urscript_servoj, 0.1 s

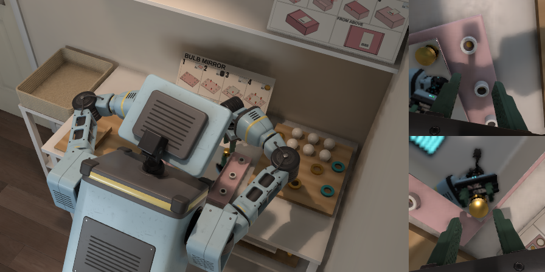R joints 133 23 -93 86 -83 91 104, 566 -96 89, 1 -1 -100, 66 75 -1, 43. L joints 124 35 -77 119 95 -101 -125, 433 120 102, 1 0 -100, 49 87 0, 43. Torso joints 287. Base. Camera -596 -493 1470, 62 27 -74, 42 -91 2
servoj([2.3262, 0.3980, -1.6270, 1.5002, -1.4415, 1.5918, 1.8152]) # right
rq_move(155) # right
servoj([2.1648, 0.6055, -1.3402, 2.0768, 1.6659, -1.7657, -2.1792]) # left
rq_move(156) # left
set_torso([0.287])
set_base([0.000, 0.000, 0.0000])

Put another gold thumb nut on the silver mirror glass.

servoj([2.3281, 0.4105, -1.5935, 1.4942, -1.4396, 1.6317, 1.3648]) # right
servoj([2.1423, 0.7150, -1.3336, 2.0055, 1.6347, -1.7763, -2.2594]) # left
